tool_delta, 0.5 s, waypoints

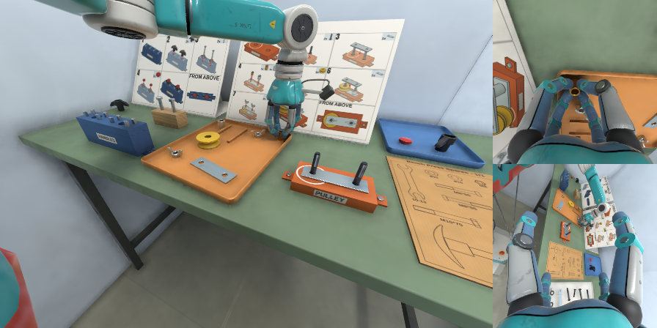R 333 -94 -53, -59 40 70, 75 -4 66, 126, tips 0 -73 123, 72 0 123, 0 72 123, -72 0 123. L 90 195 438, -1 100 1, 31 1 -95, 12, tips 0 13 123, 13 0 124, 0 -13 124, -13 0 124. Base. Head 35 34. Camera 222, 0 56 83, 100 0 0

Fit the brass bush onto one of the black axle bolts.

R500499500500500500500 L500500480500500500488t500490495i486500492m500515492r514500492 B500500500
